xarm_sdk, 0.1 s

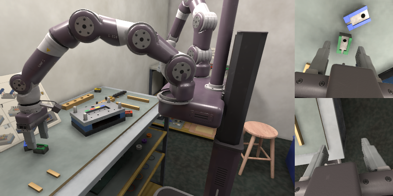R 337 -375 196, 29 1 -96, 0 -100 -1, 70. L 485 453 63, 0 0 -100, 31 -95 0, 54. Base. Camera -111 785 462, 40 -84 -36, -90 -44 3
right.set_servo_cartesian([337.2, -375.4, 196.4, -179.4, -17.1, -0.1])
right.set_gripper_position(631)
left.set_servo_cartesian([484.5, 453.1, 63.3, 179.9, -0.1, 18.1])
left.set_gripper_position(486)
base.move(0.0, 0.0, 0.0)

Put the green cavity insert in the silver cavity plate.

right.set_servo_cartesian([337.3, -375.3, 196.4, -179.4, -17.1, -0.1])
left.set_servo_cartesian([483.9, 451.9, 43.3, 179.9, -0.1, 18.1])
left.set_gripper_position(383)
